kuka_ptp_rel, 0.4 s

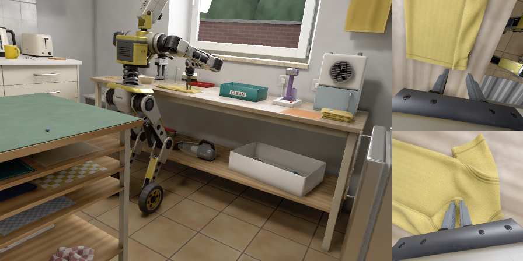R joints 65 40 -83 112 54 -70 40, 449 -92 802, 32 21 -92, 54 -84 0, 11. L joints 82 41 -85 115 84 -92 -15, 383 129 881, 0 0 -100, -100 -1 0, 41. Torso joints 358. Base. Camera -1413 -1326 1121, 82 50 -28, 54 -84 8

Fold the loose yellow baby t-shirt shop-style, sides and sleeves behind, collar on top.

R: PTP_REL {A1 0.00, A2 -0.23, A3 -0.02, A4 -0.26, A5 -0.07, A6 0.01, A7 0.01}
R: GRIP(16.6)
